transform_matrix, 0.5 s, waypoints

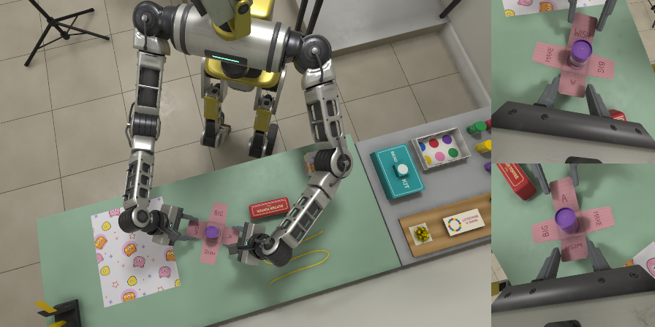R 577 -10 51, -2 57 -82, 100 3 0, 50. L 572 131 51, 2 -57 -82, -100 -4 0, 50. Base. Camera 524 159 940, -22 -6 -97, -24 97 0
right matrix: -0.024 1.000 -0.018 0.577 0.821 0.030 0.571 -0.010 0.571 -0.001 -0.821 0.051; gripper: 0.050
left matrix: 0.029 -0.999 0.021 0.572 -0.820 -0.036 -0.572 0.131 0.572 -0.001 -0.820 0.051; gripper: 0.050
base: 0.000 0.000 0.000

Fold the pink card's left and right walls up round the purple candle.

right matrix: -0.024 1.000 -0.018 0.576 0.819 0.030 0.573 -0.012 0.573 -0.001 -0.820 0.052; gripper: 0.060
left matrix: 0.026 -0.999 0.020 0.573 -0.819 -0.033 -0.572 0.132 0.573 -0.001 -0.820 0.052; gripper: 0.060
